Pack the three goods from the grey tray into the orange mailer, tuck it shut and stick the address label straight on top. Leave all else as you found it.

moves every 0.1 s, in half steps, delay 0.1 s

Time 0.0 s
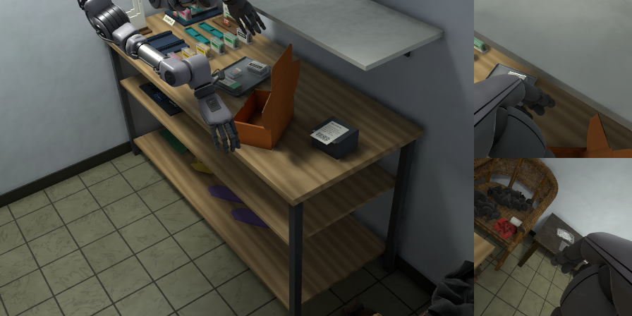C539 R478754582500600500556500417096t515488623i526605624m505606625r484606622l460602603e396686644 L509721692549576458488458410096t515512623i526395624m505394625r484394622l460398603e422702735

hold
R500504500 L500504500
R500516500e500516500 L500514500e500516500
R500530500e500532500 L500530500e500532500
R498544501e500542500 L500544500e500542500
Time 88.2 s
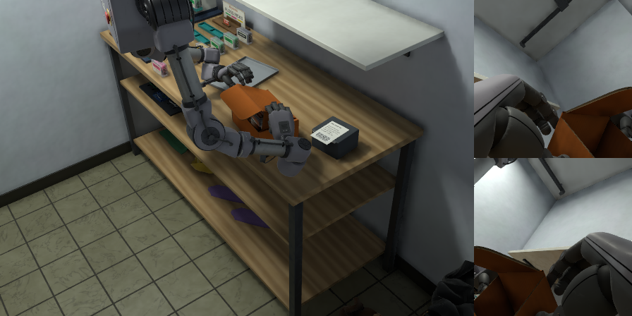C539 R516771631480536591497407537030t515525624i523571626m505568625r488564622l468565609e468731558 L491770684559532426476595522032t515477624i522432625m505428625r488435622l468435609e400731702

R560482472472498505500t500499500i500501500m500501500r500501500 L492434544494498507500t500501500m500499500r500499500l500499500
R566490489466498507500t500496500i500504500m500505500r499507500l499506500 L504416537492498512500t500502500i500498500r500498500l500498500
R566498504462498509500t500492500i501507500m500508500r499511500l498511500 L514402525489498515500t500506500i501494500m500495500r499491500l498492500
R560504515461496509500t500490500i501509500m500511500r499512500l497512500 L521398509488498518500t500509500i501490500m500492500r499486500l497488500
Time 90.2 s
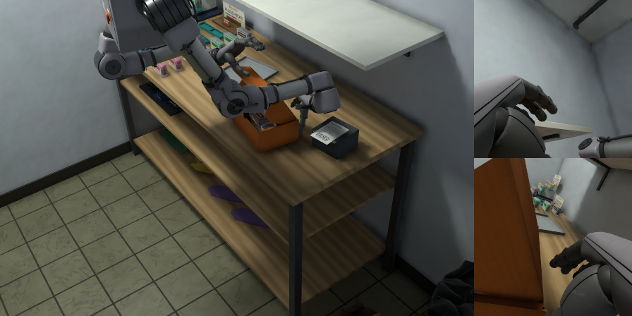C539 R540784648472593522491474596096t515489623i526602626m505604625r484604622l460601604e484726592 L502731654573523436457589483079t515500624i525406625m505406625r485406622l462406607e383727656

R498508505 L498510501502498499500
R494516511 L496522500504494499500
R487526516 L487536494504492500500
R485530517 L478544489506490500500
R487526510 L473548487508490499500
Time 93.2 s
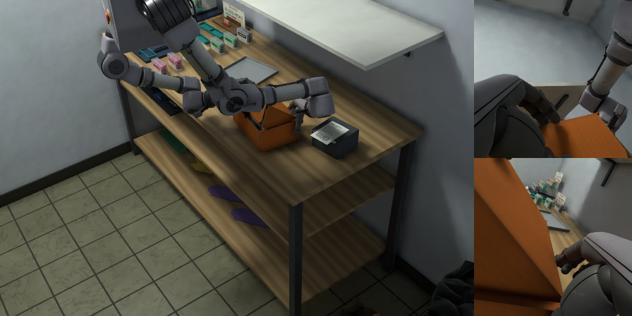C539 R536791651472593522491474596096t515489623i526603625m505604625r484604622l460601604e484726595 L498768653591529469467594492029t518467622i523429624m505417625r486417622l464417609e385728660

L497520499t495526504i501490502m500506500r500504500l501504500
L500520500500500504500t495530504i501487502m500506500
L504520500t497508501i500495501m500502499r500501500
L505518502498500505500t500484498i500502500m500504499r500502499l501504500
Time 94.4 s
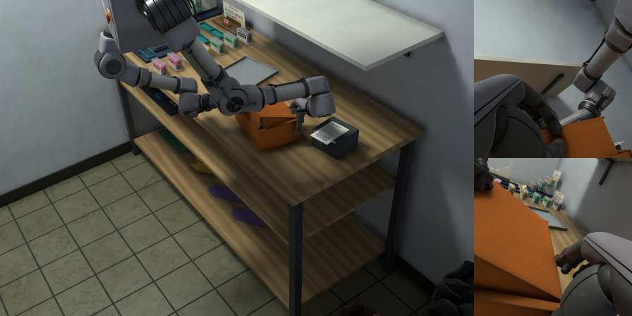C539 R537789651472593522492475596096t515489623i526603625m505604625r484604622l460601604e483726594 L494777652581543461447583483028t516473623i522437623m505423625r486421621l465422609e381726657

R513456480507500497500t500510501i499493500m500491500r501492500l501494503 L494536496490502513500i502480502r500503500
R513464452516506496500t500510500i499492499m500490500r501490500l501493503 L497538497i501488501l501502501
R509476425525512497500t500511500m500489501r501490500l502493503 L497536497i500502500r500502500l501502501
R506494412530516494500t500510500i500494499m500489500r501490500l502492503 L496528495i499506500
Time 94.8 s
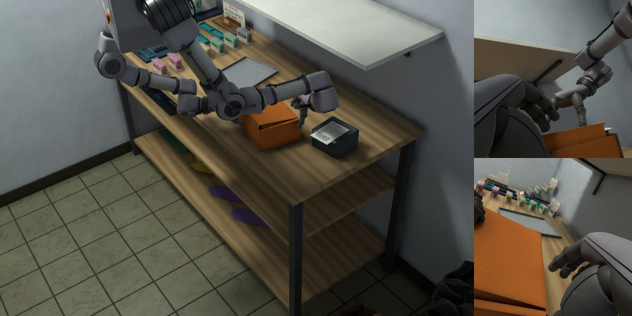C539 R540781645475592530494468594075t515502625i525593626m505593625r485594622l462594607e481729582 L493784651578547458442579479048t515483624i524417626m505423626r487423622l465421610e384728660

R509504419534518493500t500510500i499493500m500489500r501490500l502492502 L499514496
R513512430536520492500t500510500i499491500m500489500r501489500l502491501 L498494501r500499500
R516516438533520491500t500510500i499490500m500489500r501489500l502491500 L499476503
R520522438532522487500t500509500i499489500m500490500r501489500l502491499 L494466513l500502499
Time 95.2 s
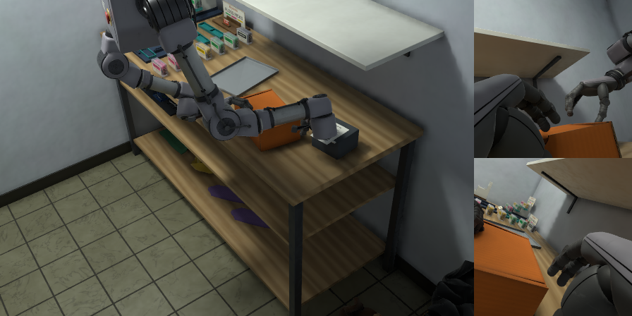C539 R542782629484583553503447585051t515515625i524583625m505579626r486581622l465582610e478729563 L492785650578547458441578479046t515483624i523423626m505423626r487423621l466422610e383727659

R523526433528522484500t500509500i499489500m500490500r501490500l502491500 L487462527l500500499
R527526422527522483500t500509500i499489500m500495500r500494500l502490500 L477458546
R528522420526520483500t500503500i500495500m500495500r501494500l501495500 L472456561
R524514441521516487500t500503500i500495500l501496500 L476464553
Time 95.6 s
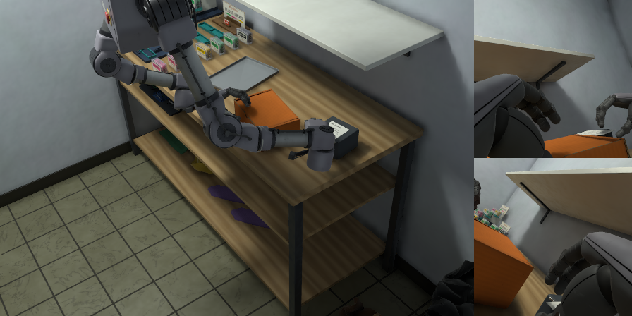C539 R548786615503571570508430571028t515526625i522569625m505568626r487570622l467570610e483725553 L489777657577547458441578479046t515483624i523423626m505423626r486423621l466423609e374725664

R516506470514510492500t500503499i500498500l501497500 L484476536
R506502489507506497500t501510497i500495499m500497499 L494488517
Rt500501500i500499500m500499500l500499500
Rm500501500 L500500500
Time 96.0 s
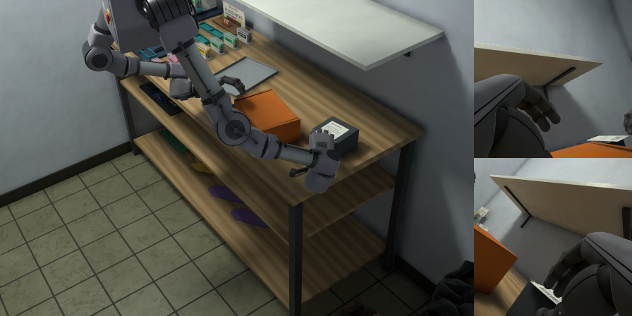C539 R551787609511564576510423563017t516532623i522565625m505564625r488566622l468566610e486723552 L486773664578547458441578479046t515483624i523423626m505423626r486423621l466423609e371724668

Rm500501500
R501500504
R507500512500498500500
R514500525
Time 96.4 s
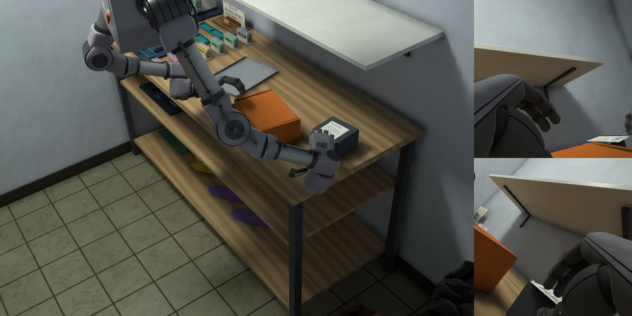C539 R551787609511564576510423564022t515529624i522566625m505565625r488566622l468566610e487723553 L486773664578547458441578479046t515483624i523423626m505423626r486423621l466423609e371724668

R520500535500498500500
R520500539500498500500t500502500i500498500m500499500r500497500l501498500
R518500534t500505500i500495500m500495500r501494500l501494500
R516500528t500505500r501494500
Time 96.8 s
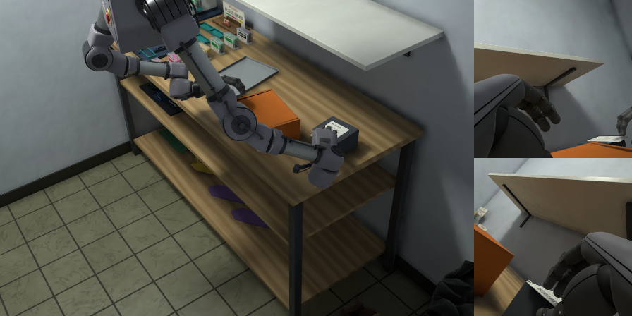C539 R555787616510564576509423564020t515530625i522565625m505564625r488564622l468565610e492722560 L486773664578547458441578479046t515483624i523423626m505423626r486423621l466423609e371724668

R509500516t500505500i500495500m500495500r501494500l501494500
Rt500505500i500495500m500495500r501494500l501494500
Rt500505500i499495500m500495500r501494499l501494500
Rt500505500i499494500m500495500r501494499l501494500
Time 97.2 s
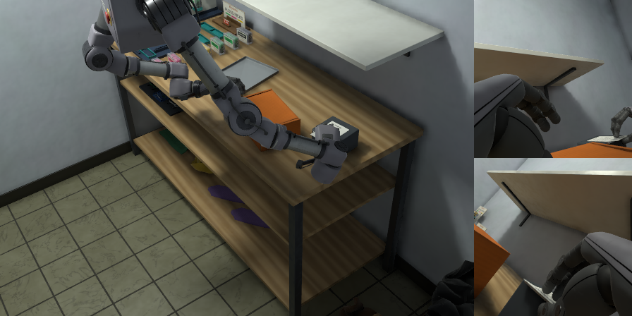C539 R556787619510564576509423564007t515536625i521558626m505558625r488556622l470557610e493722562 L486773664578547458441578479046t515483624i523423626m505423626r486423621l466423609e371724668

Rt500501500i500498500m500499500 Lt501500500
Rt500505498i500497499m500499499 Lt516494500i501490500m500495501
Lt542472493i503468495m500483502r499488501l499496500
Lt551450477i506447481m500450495r497464497l497484497
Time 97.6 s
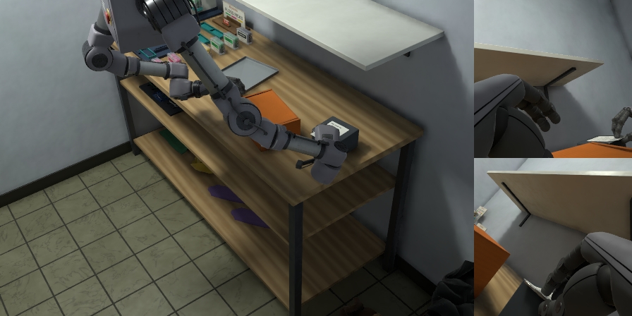C539 R556787619510564576509423564004t515538624i521557626m505557626r489552621l471552610e493722561 L486773664578547458441578479047t526480625i524416626m505420626r486422622l466423609e371724668

Rt500503499i500497498m500498499 Lt533436461i505453477m500435479r495446485l494471489
Lt501440457i503474483m500454481r495454480l493467482
Lt485462473i501490492m500476482r498477486l495476484
Lt487484489i501492492m500491491r499490491
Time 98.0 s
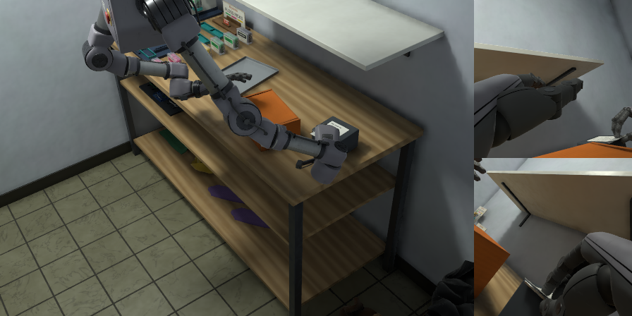C539 R556787619510564576509423563003t515539624i521557625m505557625r489552621l471552610e493722562 L486773664578547458441578479033t568407580i529364604m505354610r481364606l458389595e371724668

Lt494495498m500494494r499493493l498493493
R500500500t501508497i499494498m500497498r500499500 Lt496497499
R499492496t503522491i499487495m500493497r500497499 L502502510503504501500i500499499
R496482495t505533483i498480491m500489495r500495498 L504506522508510503500r500499499
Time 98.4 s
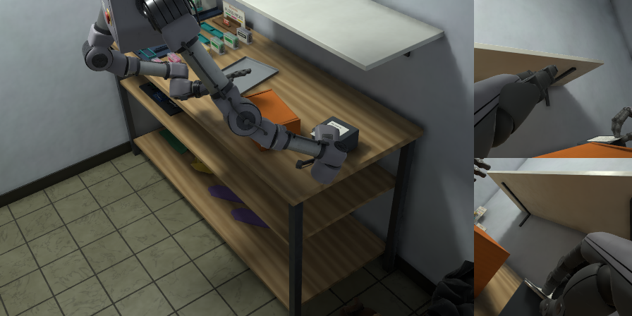C539 R556787619510564576509423563001t515541623i521557625m505556625r489551621l471552610e493722561 L486773664578547458441578479031t557397575i530357597m505346602r480356598l456379586e371724669

R496468495i498478490 L510510535512518504500
R495454493t504527485i498478490m500491496 L511512543517524504500
R499434498t503524486m500489494 L513514549522528506500
R499424503t504524486 L515512548522528506500
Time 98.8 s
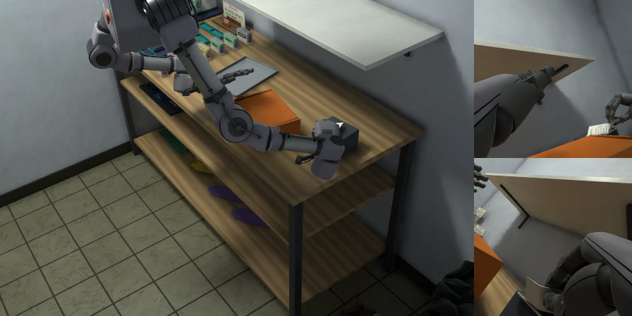C539 R556779618510565576509424564000t515547621i521555625m505555625r489547619l471552610e484725553 L487775672570553452437578496030t556396574i530357597m505346602r480355598l456378586e375727681

R490438508504504500500 L513512542522528506500
R478460522509508501500 L512510540522528506500
R458474545516514502500 L510510541525528507500
R440478565520518503500 L511510539525528507500
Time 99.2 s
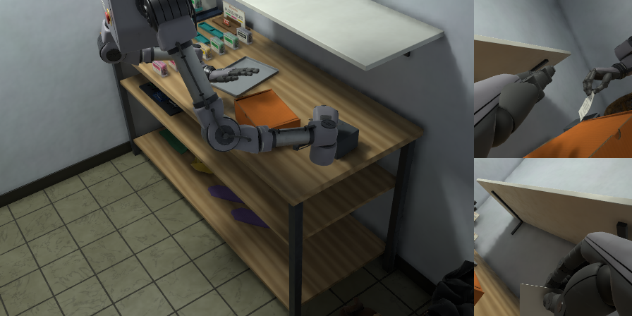C539 R553767621513562578511421561000t515546621i521555625m505555625r489547619l471552610e474727549 L490778680557564449436574521030t556396574i530357597m505346602r480355598l456378586e381729692

R429482569524522506500 L510510535522528506500
R426484568526526505500 L511508534522528506500
R429486565526528505500 L514508535523528508500
R428486563526528505500 L513508533525528509500
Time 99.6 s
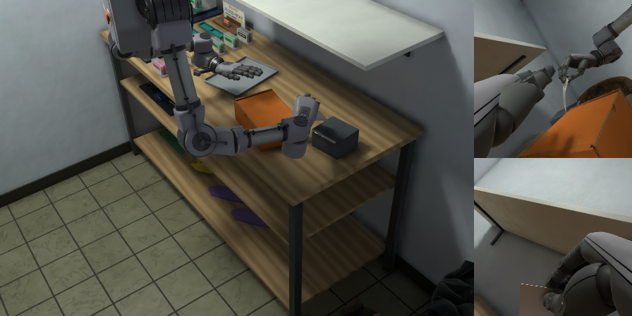C539 R539763636525549584523413544000t515546621i521555625m505555625r489547619l471552610e454731554 L492780688543575450440565546030t556396574i530357597m505346602r480355598l456378586e390730699

R427488566523528504500 L511508532525528507500
R421492572519528503500t505523487m500488493 L511508532525528507500
R421496577517524504500 L510508537523528510500
R428498574514520503500 L514508535523528510500
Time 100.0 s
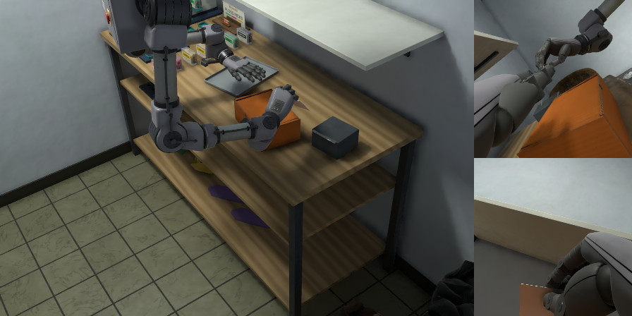C539 R524760650540538583533409525000t515546621i521555625m505555625r489547619l471552610e433732569 L493782695529585457448552568030t556396574i530357597m505346602r480355598l456378586e401731703

R449502555512516502500 L515510537523526508500
R469504536509510501500 L514510535522524506500
R487502516504504500500 L510508530516518507500
R495502504 L509506522510514504500
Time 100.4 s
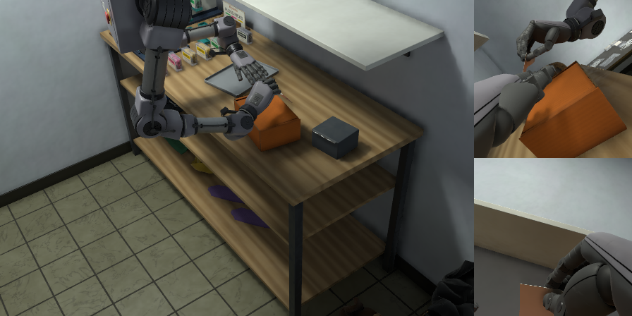C539 R515760660549532581536408514000t515546621i521555625m505555625r489547619l471552610e425730579 L495785703517593466459538583030t556396574i530357597m505346602r480355598l456378586e412731705

L503504514
L501500502503502501500
L499500498
Rt504523488i498479489m500488493
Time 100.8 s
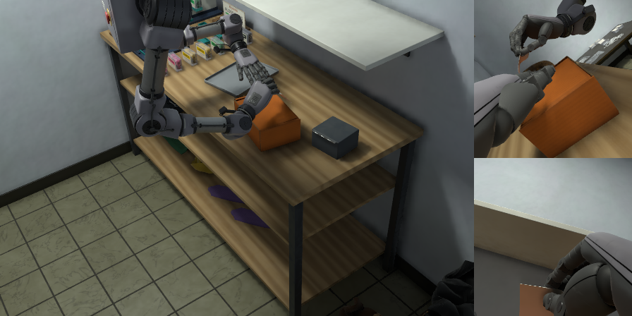C539 R514761661549532581536408514000t515546621i521555625m505555625r489547619l471552610e425730579 L496785706514594469462534586030t556396574i530357597m505346602r480355598l456378586e415730705

hold
hold
R502504499505504502500
R503512497510506504500
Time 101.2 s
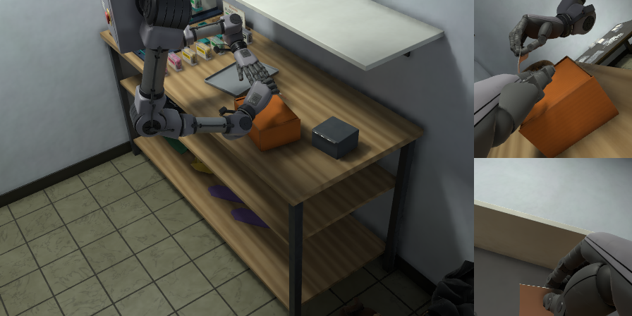C539 R514761660549531581537408513000t515546622i521555625m505555624r489547619l471552610e425730579 L496785706514594469462534586030t556396574i530357597m505346602r480355598l456378586e415730705

R499518496513508506500 L503502497
R493522492511508506500 L508506493
R483524490506506509500 L514510486
R475526486500502511500 L520512481
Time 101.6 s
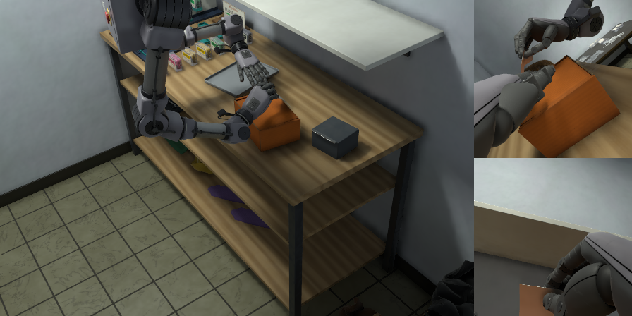C539 R513765659552528581542409504000t515546622i521555625m505555624r489547619l471552610e426731579 L498787704514594469462534586030t556396574i530357597m505346602r480355598l456378586e417731704

R471532488495500515500 L524514480
R471538488491500521500 L524514480
R475538491489500526500t504522489m500487492 L522514478
R479536491487500527500 L520512479
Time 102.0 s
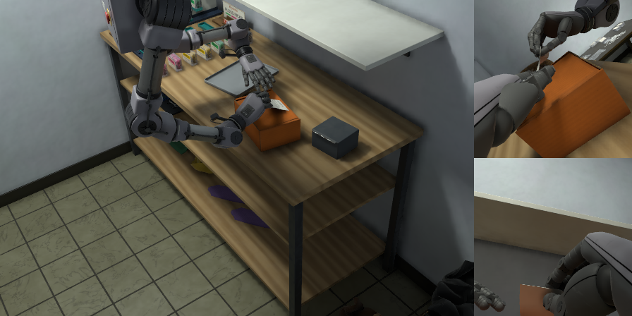C539 R507773656548539579554416508000t515546622i521555625m505555624r489547619l471552610e420729577 L502790700514594469462534586030t556396574i530357597m505346602r480355598l456378586e422731700

R486530493489500522500 L516510485
R492520497493500514500 L512506491
R497508499 L505504496
R500502500499500503500
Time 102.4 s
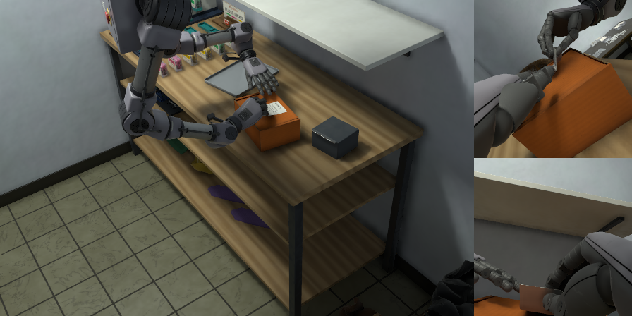C539 R505777655543548577563423513000t515546622i521555625m505554624r489547619l471552610e417727577 L505791697514594469462534586030t556396574i530357597m505346602r480355598l456378586e425731698

L500500500
hold
L501500497
L508502488
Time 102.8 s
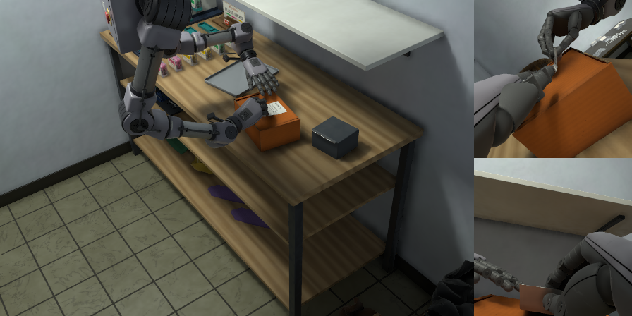C539 R505777655543548577563424513000t515546622i521555625m505554624r489547619l471552610e417727578 L505791697514594469462534586030t556396574i530357597m505346602r480355598l456378586e425731698

L515506477
L525512464
Rt503517492i499484492m500490494 L525518455
Rt501506498i500494498m500496498 L521522461
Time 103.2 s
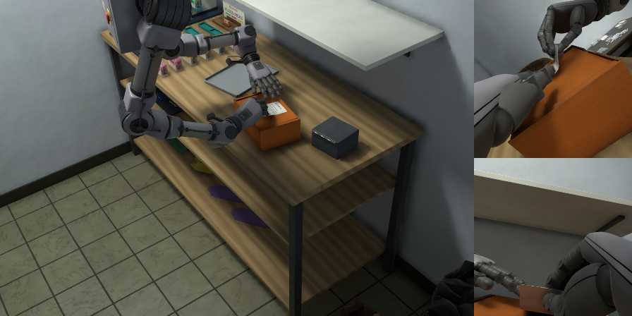C539 R505777655543548577563424513000t515545622i521555625m505554624r489547619l471552610e417727578 L509794690514594469462534586030t556396574i530357597m505346602r480355598l456378586e429731693

Rt500499500i500501500m500501500 L512524476
Rr500501500l500501500 L504520490
Rt500499500r500502500l500502500 L500514496
Rt500499500i500500499m500501500r500502500 L498510501
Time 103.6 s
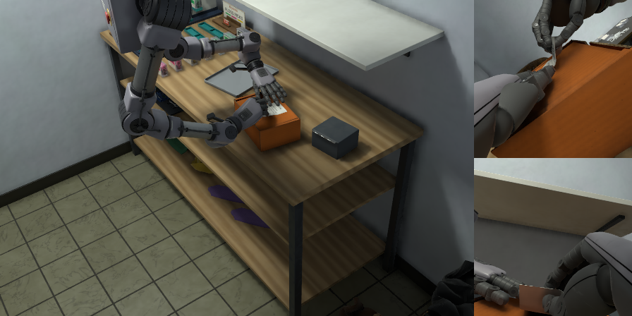C539 R505778655543548577563424513000t515544622i521557625m505556625r489548619l471553610e417727577 L511797687514594468462535586031t556396574i530356596m505345600r480354596l456378586e432731691

R500498500t500497500i500503500m500503500r500504500l499504500 Lm500502502
Rt500490501i501508500m500507500r499509501l498507500 Lm500503503r500502502
R497498499t500486501r499509501 Lr500502503
R491498495t500486502i500504501r499511502l498508500 Lm500504504r500503503
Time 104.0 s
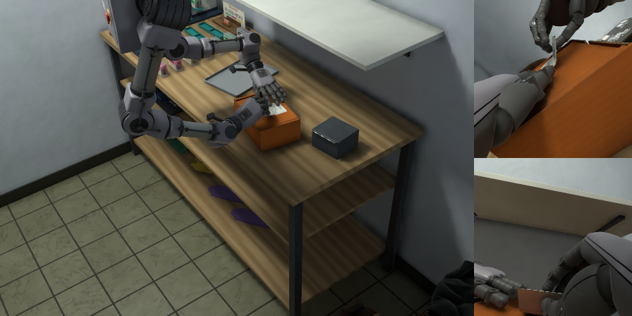C539 R505777655543548577563424513012t514535623i522563625m505562625r488556620l469560610e416727578 L511797687515594468463535586031t556396574i530355595m505345599r480354596l456378586e432731691

R484496491t501488502r499508501 Li500502502r500503503
R477496481t501491501i500501500m500502500r499507501l499505500
R473498470t500499501i500502500m500503501 Li500502502r500503503
R478504455t500502500i500503500m500503501r500503500l499503500 Lm500504504r500503504
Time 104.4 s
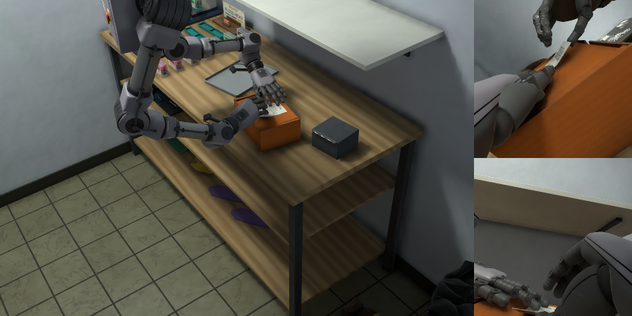C539 R501777652543548576563424513027t515523625i522565625m505565625r488565622l468566610e413725574 L511797687515594468463535586031t556396574i530356596m505345599r480354596l456378586e432731691

R487510447t500502500i500503500m500503500r500503500l499503500 Li500502503m500504505
R502518445i500503500m500503500r500503500l499503500 Lm500503504r500504504
R510526451 Li500503503
R515528462t499498500 Li500501501m500504506r500504504
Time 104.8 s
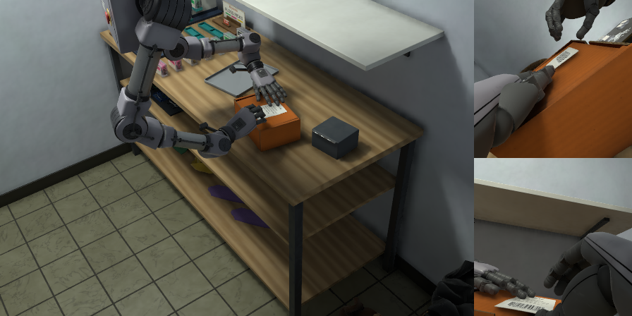C539 R501780641542548577563424513023t518530624i522569626m505569625r487569622l467570610e415726564 L511797687515593468463536586030t556396574i530356597m505345600r480355597l456378586e432731691

R510532472t497493501m500501500r500501500 L496506501503500503500i500502501m500505506r501504505
R508530482t493487502i500502500m500502500r500502500l500502500 Li500502502
R504526488t490481503 L497506499i500503503m500506506
R503520492t486477504i500501500 L499506492m500505505
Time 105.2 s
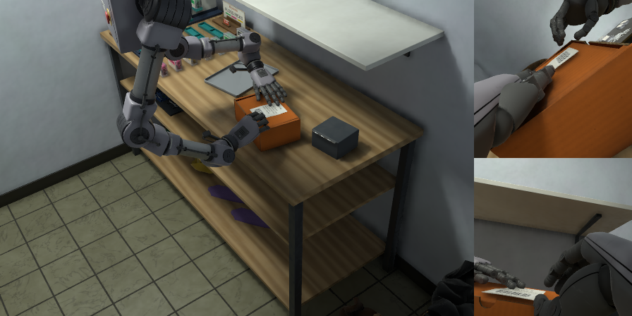C539 R502783637542547578563423512016t526539620i523570626m505570625r487571622l467571610e419727561 L511797687515593468463536586030t556396574i530357597m505346601r480355597l456378586e433731691

Rt483472505 L502506482m500506506
R502516495t481468505 L505508470i500503503
Rt479465504 L504508457i500502502m500505506
Rt477462503 L497508454m500505506
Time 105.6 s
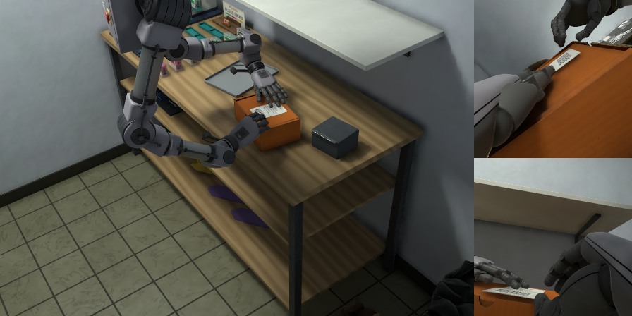C539 R502783637542546578563423511016t525539620i523570626m505571625r487571622l467571610e419727561 L513797683515593467463536585029t556396574i530358598m505347602r480356598l456378586e433731688

Rt475459502 L482510455i500501502
Rt473456501 L469510461
Rt472455500 L459510467
Rt475455500 L452510472m500504505
